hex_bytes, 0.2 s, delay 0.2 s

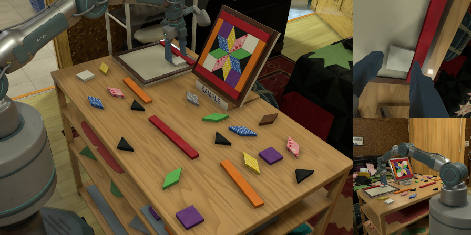R 36 783 1478, 18 98 12, 81 -22 54, 59. Base. Camera 840, 1 61 79, 100 -2 0

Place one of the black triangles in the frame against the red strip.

63865A73C7F88067E47A1800800800
